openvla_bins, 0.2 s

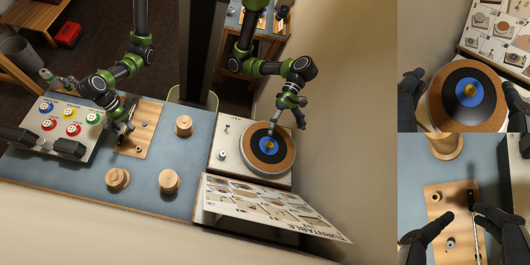R -339 -5 824, -16 60 78, -96 -26 1, 31, tips 0 -25 145, 12 23 146, -12 24 146. L 355 -14 754, 11 94 31, -96 18 -21, 126, tips 0 74 146, 12 -72 147, -12 -73 147. Base. Camera 889, 9 -40 -91

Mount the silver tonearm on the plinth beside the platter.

121 133 139 140 132 123 64 128 128 128 128 128 128 128 128 128 127 127 129 128 131 127 254 128 128 128 128 128 128 128 128 128 128 128 128
